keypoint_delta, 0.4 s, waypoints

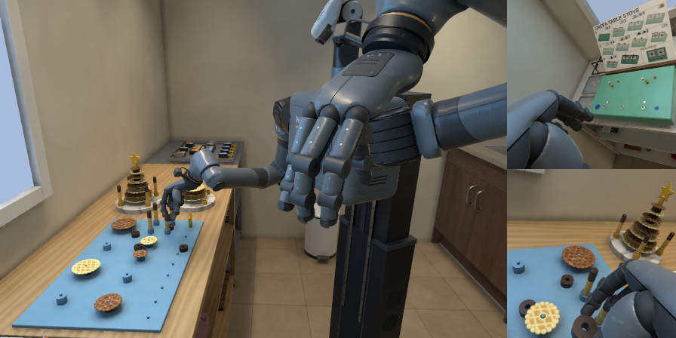R -274 485 1029, -21 94 -27, -69 5 72, 12, tips 16 25 123, 25 63 124, 6 45 63, -14 42 56. L 83 120 325, 0 100 0, 73 0 69, 96, tips 17 13 122, 29 -106 123, 6 -107 125, -18 -107 121. Base. Camera 596, 0 30 95, 100 -1 0

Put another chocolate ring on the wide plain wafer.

R501451641489501510506499492t501510498i499491497m500500500r500499501 L500500501 B500500500
